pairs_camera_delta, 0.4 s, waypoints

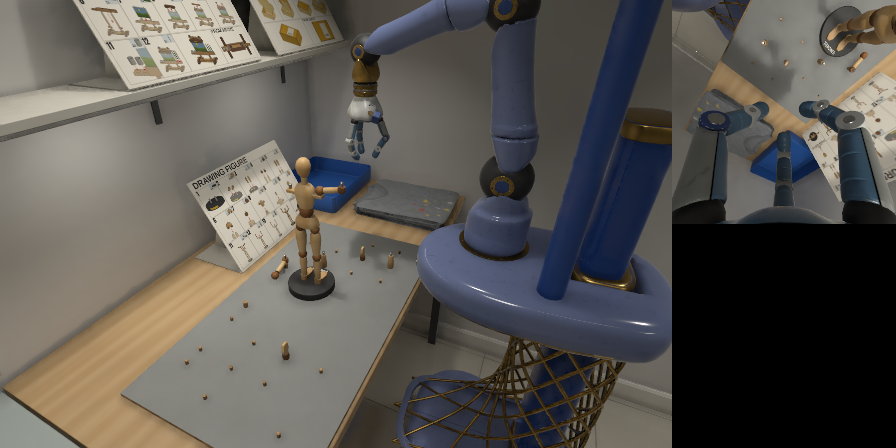R 76 -193 1064, 2 87 50, -96 -13 26, 41, tips 0 -28 147, 25 14 147, -25 14 147. Base. Camera 1514, -3 -86 -50

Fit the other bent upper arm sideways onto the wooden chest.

position x=-88 y=+56 z=+57 rotation rx=-1.8 ry=-21.9 rz=-14.1 grip=-1 thumb thumb_x=+0 thumb_y=+0 thumb_z=+0 index index_x=+0 index_y=+0 index_z=+0 middle middle_x=+0 middle_y=+0 middle_z=+0 | base forward=+0 left=+0 turn_left=+0.0
